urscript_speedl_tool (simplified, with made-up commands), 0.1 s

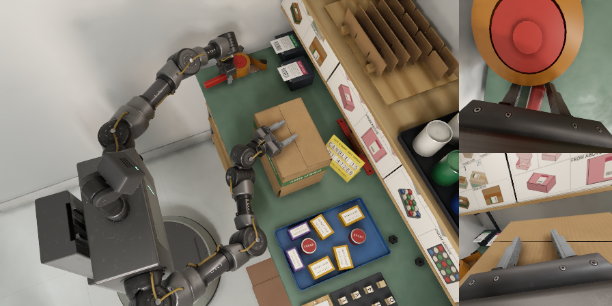R 184 1295 661, 80 19 57, 58 0 -81, 60. L -51 1517 1057, 0 100 0, 47 0 -88, 48. Base. Camera 1535, -2 91 40, 100 3 0

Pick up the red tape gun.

right: speedl(in_tool([0.000, 0.000, 0.000, 0.00, 0.00, 0.00]), a=5)
right: rq_move(116)
left: speedl(in_tool([0.000, 0.000, 0.007, 0.03, -0.06, 0.00]), a=5)
left: rq_move(236)
set_base([0.000, 0.000, 0.00])
